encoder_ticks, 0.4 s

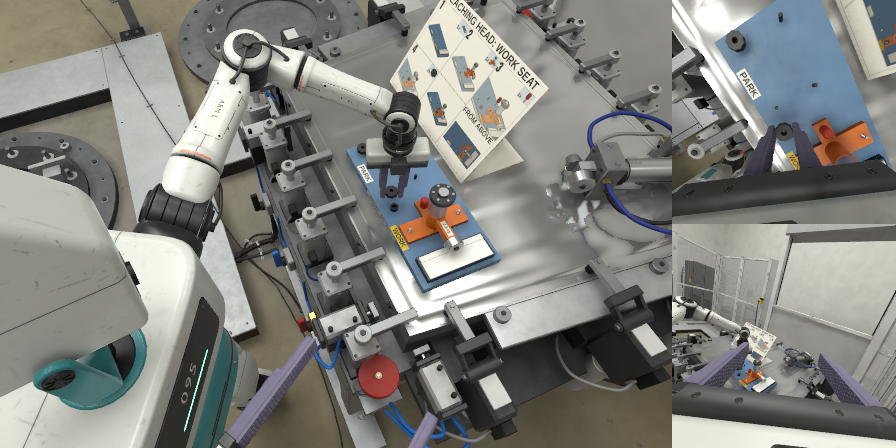R joints 63 32 -19 142 -109 69 24, 359 3 481, 45 89 -7, 89 -44 13, 128. L joints -26 102 9 94 -80 73 105, 384 536 73, 0 1 -100, 99 15 0, 31. Torso joints 401. Base. Camera 357 -86 939, -9 51 -86, 99 13 -3
2764,2413,1832,3667,813,2832,2318,128,1757,3207,2153,3115,1133,2877,3237,31,401,0,0,2048

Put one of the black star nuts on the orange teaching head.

2764,2413,1833,3666,814,2831,2316,128,1606,3356,2230,3146,1225,2772,3570,0,401,0,0,2048
